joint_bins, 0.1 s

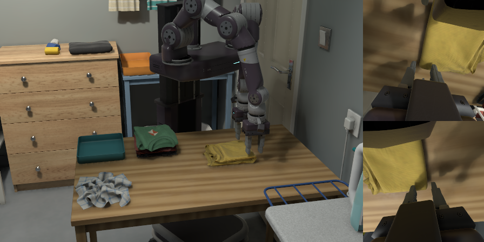R joints -14 38 64 59 0 19 -137, 415 -104 54, -1 0 -100, 49 87 -1, 40. L joints -43 70 -3 117 -2 -4 15, 299 -34 55, 0 0 -100, -49 -87 0, 39. Torso joints 843. Base. Camera 1351 -1292 792, -70 61 -38, 66 75 -1

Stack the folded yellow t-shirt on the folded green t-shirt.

128 134 128 125 128 126 128 108 127 134 129 123 129 126 129 107 128 128 128 128
